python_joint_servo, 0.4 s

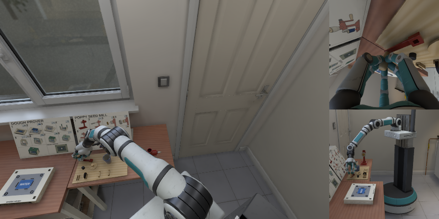R joints -12 84 46 53 37 -159, 799 288 807, 26 55 -79, -69 68 25, 16, tips 0 -14 146, 15 -4 146, 9 13 146, -10 16 145, -16 -6 145. Torso joints 777. Base. Camera 10 136 1731, 58 -47 -67, -63 -78 0
arm.servo_j([-0.216, 1.472, 0.803, 0.929, 0.651, -2.775])
arm.gripper.move(0.016)
arm.move_thumb(0.000, -0.014, 0.146)
arm.move_index(0.015, -0.004, 0.146)
arm.move_middle(0.009, 0.013, 0.146)
arm.move_ring(-0.010, 0.016, 0.145)
arm.move_little(-0.016, -0.006, 0.145)
torso.move(0.777)
base.move(0.000, 0.000, 0.000)

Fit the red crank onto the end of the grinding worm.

arm.servo_j([-0.192, 1.221, 1.151, 0.948, 0.691, -2.686])
arm.gripper.move(0.023)
arm.move_thumb(0.000, 0.016, 0.124)
arm.move_index(-0.022, 0.007, 0.115)
arm.move_middle(-0.013, -0.020, 0.112)
arm.move_ring(0.012, -0.017, 0.114)
arm.move_little(0.019, 0.007, 0.115)
